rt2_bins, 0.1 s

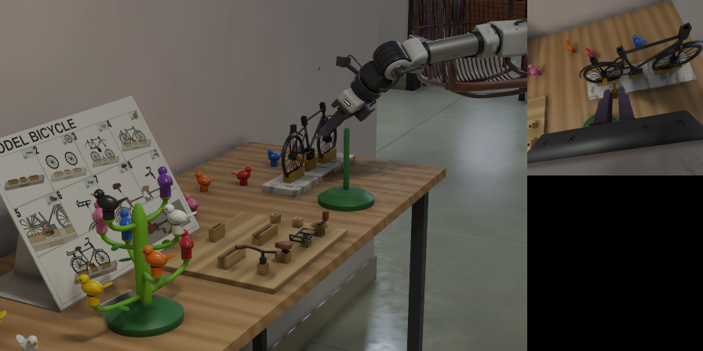R 796 -85 139, 66 -1 -75, -1 -100 0, 12. Camera -2 1675 637, 46 -84 -30, -88 -48 -2

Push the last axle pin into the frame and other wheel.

0 127 112 121 128 114 128 254
